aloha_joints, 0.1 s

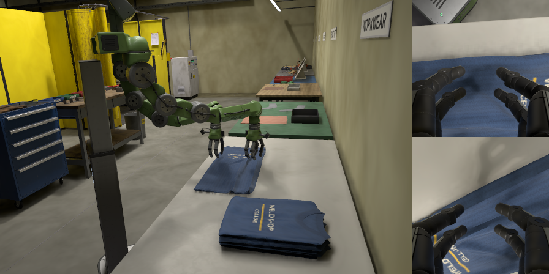R joints 2 34 25 34 144 112 -64, 646 -212 876, 0 1 -100, -90 -44 -1, 44, tips 18 -30 146, 18 30 147, -18 29 147, -18 -30 147. L joints -33 15 25 65 131 132 29, 488 -66 870, 0 0 -100, 71 71 0, 44, tips 18 30 146, 18 -30 147, -18 -30 147, -18 30 146. Torso joints 763. Base. Camera -182 -1573 1448, 36 89 -28, 92 -39 -5
[-0.576, 0.265, 0.429, 1.131, 2.293, 2.308, 0.515, 0.35, 0.018, 0.030, 0.146, 0.018, -0.030, 0.147, -0.018, -0.030, 0.147, -0.018, 0.030, 0.146, 0.027, 0.593, 0.429, 0.590, 2.507, 1.959, -1.122, 0.35, 0.018, -0.030, 0.146, 0.018, 0.030, 0.147, -0.018, 0.029, 0.147, -0.018, -0.030, 0.147, 0.763, 0.000, 0.000, 0.000]

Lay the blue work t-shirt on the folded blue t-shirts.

[-0.585, 0.264, 0.423, 1.143, 2.297, 2.302, 0.562, 0.35, 0.018, 0.031, 0.146, 0.018, -0.030, 0.146, -0.018, -0.030, 0.147, -0.018, 0.030, 0.147, 0.026, 0.601, 0.436, 0.564, 2.513, 1.948, -1.283, 0.35, 0.018, -0.030, 0.146, 0.018, 0.030, 0.147, -0.018, 0.030, 0.147, -0.018, -0.030, 0.147, 0.763, 0.000, 0.000, 0.000]
